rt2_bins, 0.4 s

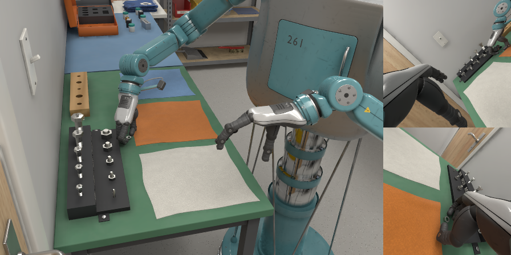R 397 -386 816, 0 0 -100, 90 43 0, 11, tips 17 28 107, 17 66 108, 6 43 74. L 407 10 983, 32 -27 -91, -69 59 -42, 96, tips 15 12 123, 21 -106 124, 4 -106 125. Base. Camera 971 323 1430, -66 -54 -53, -65 76 4

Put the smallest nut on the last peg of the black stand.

0 128 128 127 128 128 128 241 128 130 128 128 124 128 128 128 128 128 128 128 128 128 128 0 128 128 128 128 128 128 128 128 128 128 128 128
